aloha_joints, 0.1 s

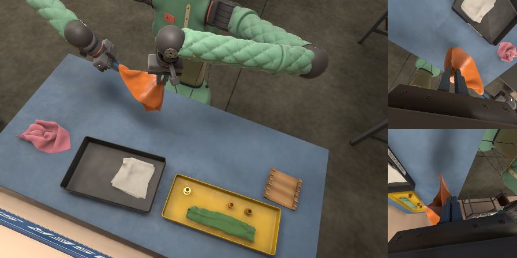R joints 120 48 -104 117 -43 62 133, 613 -53 292, -18 56 -81, -95 -30 0, 2. L joints 120 46 -93 111 120 -91 -86, 652 134 368, -1 -17 -98, 45 -88 15, 11. Torso joints 546. Base. Camera 1150 373 1089, -45 -8 -89, -35 93 9
[2.095, 0.805, -1.615, 1.939, 2.099, -1.585, -1.506, 0.10, 2.092, 0.829, -1.812, 2.049, -0.749, 1.081, 2.316, 0.02, 0.546, 0.000, 0.000, 0.000]

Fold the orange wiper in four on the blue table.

[2.093, 0.836, -1.645, 1.969, 2.096, -1.517, -1.372, 0.06, 2.159, 0.818, -1.838, 2.038, -0.774, 1.126, 2.369, 0.00, 0.546, 0.000, 0.000, 0.000]
